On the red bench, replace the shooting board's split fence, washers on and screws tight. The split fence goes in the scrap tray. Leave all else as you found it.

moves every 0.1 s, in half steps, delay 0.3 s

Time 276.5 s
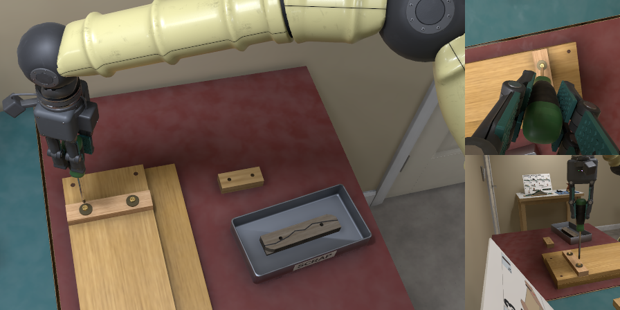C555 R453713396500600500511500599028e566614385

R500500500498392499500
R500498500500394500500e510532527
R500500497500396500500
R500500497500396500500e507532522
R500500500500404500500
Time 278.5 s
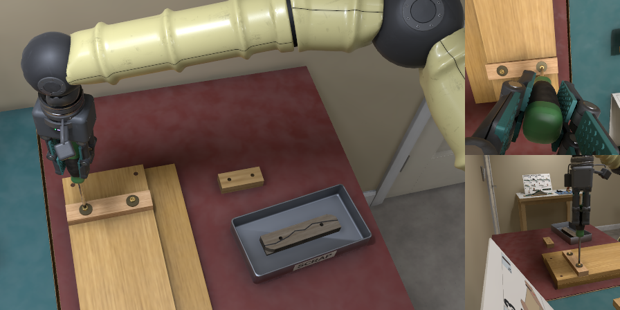C555 R453718396499600500402499522028e570632399

R502508501501610498500e485468470
R500508500500610497500e483466466
R500508500500608497500e481468464
R501508498501610498500e481468462
R501508498501612498500e480468459
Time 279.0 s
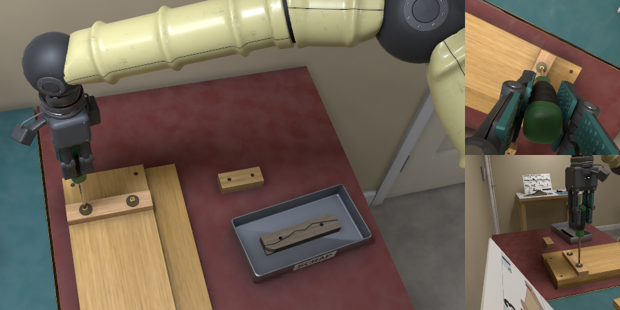C555 R453718397499600500468500595028e568623392

R501508498500612497500e477468457
R500508497500610497500e475470453
R500508497501610498500e473472451
R500508497500610500500
R500508500500610500500
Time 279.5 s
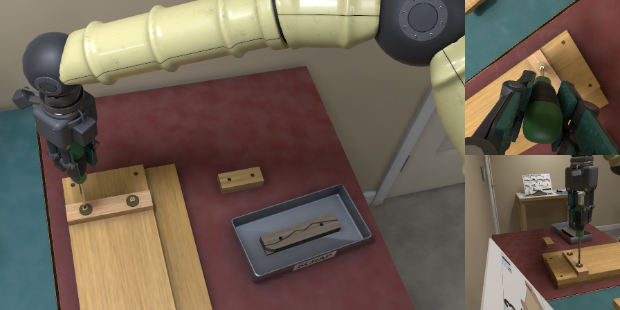C555 R453718397499600500567501575028e564614382

R500508500500610500500
R500508500501608498500e470482446
R500508500501610498500
R499506502500606500500
R500490500501560498500
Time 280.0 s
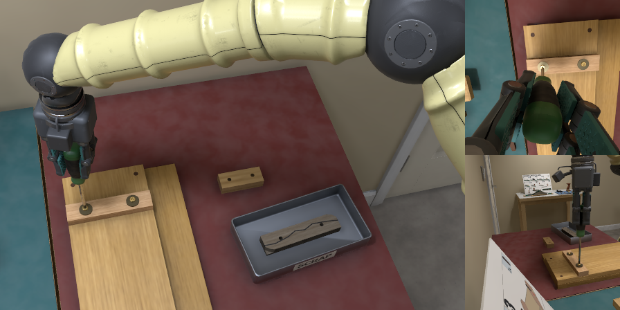C555 R453718396499600500600501490028e558606368

R500470500501498498500
R500468500501446498500e523496526
R502482501500410500500e528510550
R502498501500396500500e526518556
R500502500500394500500
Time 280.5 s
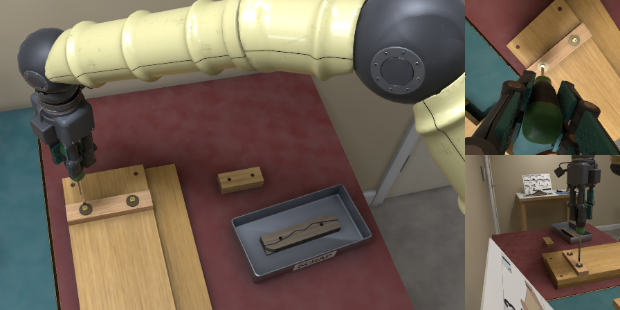C555 R453716396500600500575500434028e553602358

R498500499501392498500
R501498498500392497500e522530552
R500500500498392499500
R500502500500390500500
R500500500500392500500e520532544
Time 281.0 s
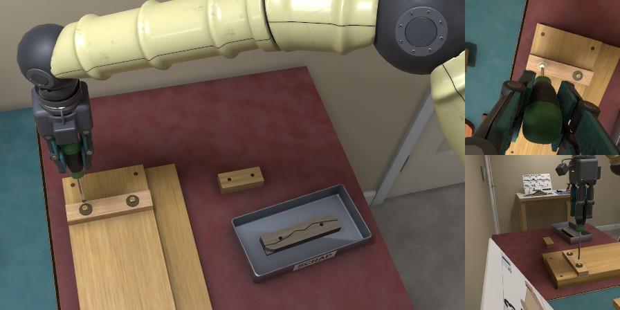C555 R453714396500600501594499534028e560606372

R500498497500394500500
R500500500500394500500e517534542
R500502500500390500500
R501500498501392498500e513534534
R500498497501392498500
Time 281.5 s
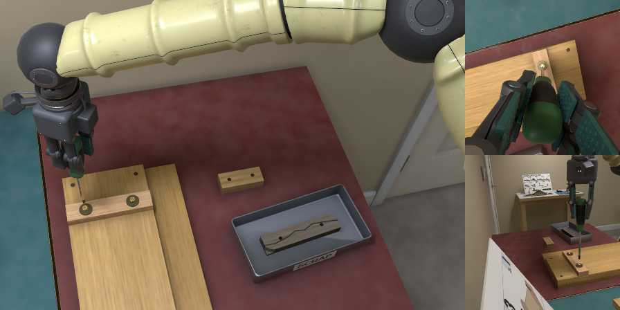C555 R453713396500600500517500598028e566614384

R500500497500392500500
R500500500500396500500e510534527
R500500500500398500500
R500500500500396500500e507530522
R501500498501398498500e507532522
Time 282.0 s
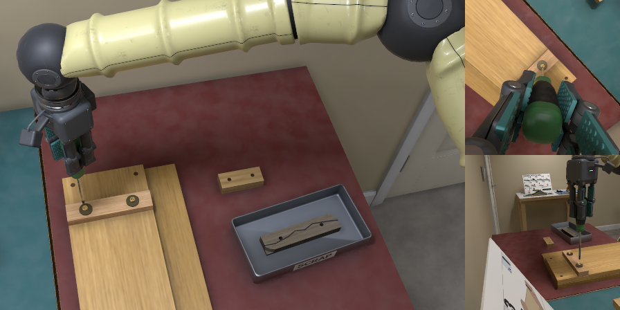C555 R453713396500600500424500565028e569623393

R500500497501396498500
R498500499500396500500
R500498500500398500500e504530518
R501500498500418500500
R500500500500458500500
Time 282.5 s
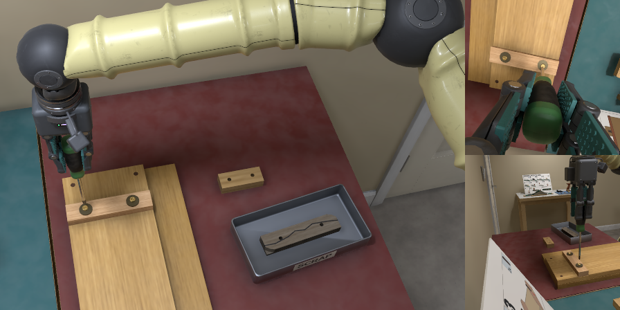C555 R453714396500600501404500471028e571632399

hold
hold
hold
R500512500498496499500
R500522500498492499500
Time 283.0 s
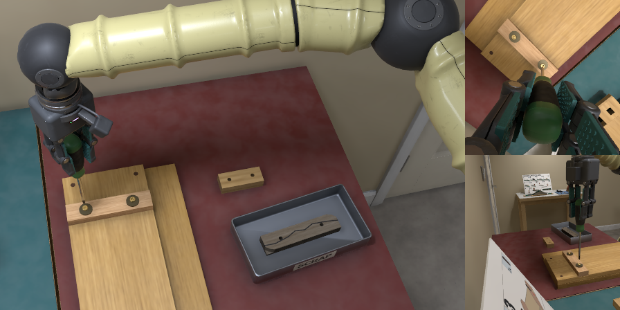C555 R453714396500600500428500430028e572637402

R498526499500494500500
R498520499500506500500
R500512500500544500500e491470481
R500508500500584500500e490454473
R500508500501602498500e490464476
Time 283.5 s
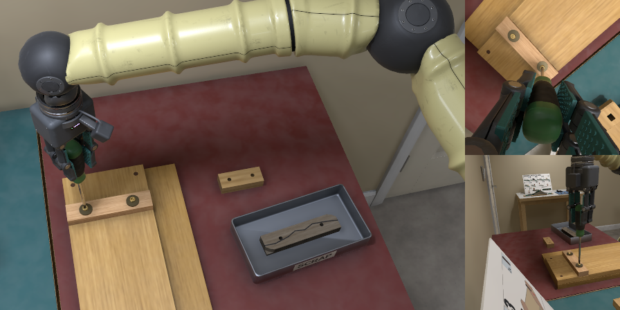C555 R453718396500600500430500428028e571639402

R500508500501604498500e491470479
R502508501500602500500e488472479
R502508501500604500500e487470476
R500508500501606498500e485470472
R500508500500610497500e482470470
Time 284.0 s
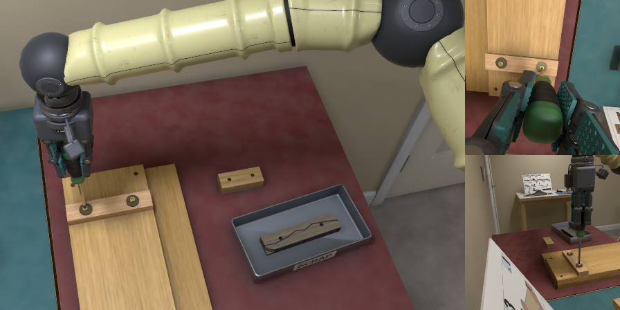C555 R453718396500600500400500502028e570630397

R500508500500610497500e482468467
R501508498500610497500e481470464
R501508498500610497500e481470462
R501508498500608497500e479470460
R501508498500610497500e477470459
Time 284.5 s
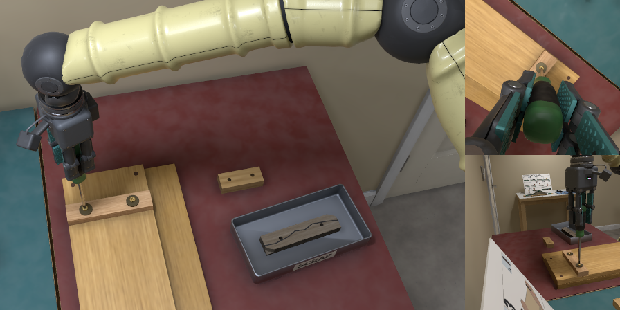C555 R453718397499600500450500587028e567621390

R501508498498610499500e477472457
R501508498498610499500e475474453
R500508497500610497500e472476450
R498508499500602497500e470480452
R498508499498594499500e477484459
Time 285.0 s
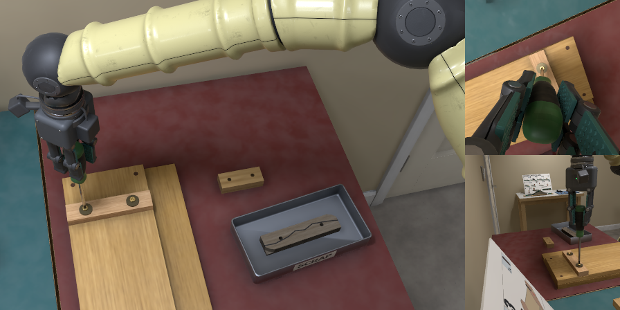C555 R453718397499600500540500592028e563612379

R500508500500592500500e480490469
R500508500500600500500e477488459
R500508500501606498500e471486447
R500508497501608498500
R500508497501610498500
